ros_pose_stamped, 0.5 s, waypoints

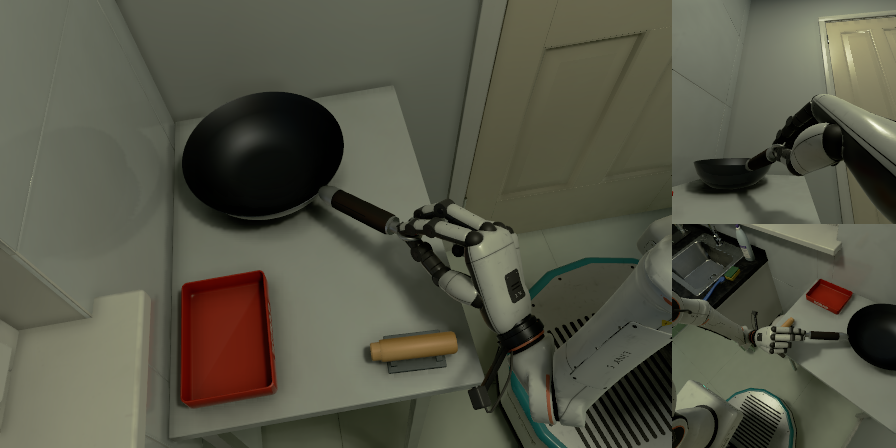R 557 -195 933, 46 -85 -27, -31 -43 85, 0, tips 22 60 174, 33 74 177, 9 76 175, -14 61 79, -31 60 72. Base. Camera 753 179 1611, -12 -53 -84, -94 33 -8
pose: {position: {x: 0.5572, y: -0.1953, z: 0.9328}, orientation: {x: 0.796, y: -0.001, z: 0.288, w: 0.533}}
gripper: {position: 0.0000}
thumb: {thumb_x: 0.0223, thumb_y: 0.0605, thumb_z: 0.1736}
index: {index_x: 0.0331, index_y: 0.0735, index_z: 0.1771}
middle: {middle_x: 0.0086, middle_y: 0.0759, middle_z: 0.1753}
ring: {ring_x: -0.0144, ring_y: 0.0605, ring_z: 0.0794}
little: {little_x: -0.0310, little_y: 0.0596, little_z: 0.0721}
base: {forward: 0.0000, left: 0.0000, turn_left: 0.000}

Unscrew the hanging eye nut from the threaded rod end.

pose: {position: {x: 0.5581, y: -0.1949, z: 0.9317}, orientation: {x: 0.778, y: 0.165, z: 0.178, w: 0.580}}
thumb: {thumb_x: 0.0254, thumb_y: 0.0865, thumb_z: 0.1622}
index: {index_x: 0.0286, index_y: 0.0561, index_z: 0.1690}
middle: {middle_x: 0.0072, middle_y: 0.0651, middle_z: 0.1700}
ring: {ring_x: -0.0147, ring_y: 0.0609, ring_z: 0.0791}
little: {little_x: -0.0304, little_y: 0.0595, little_z: 0.0720}
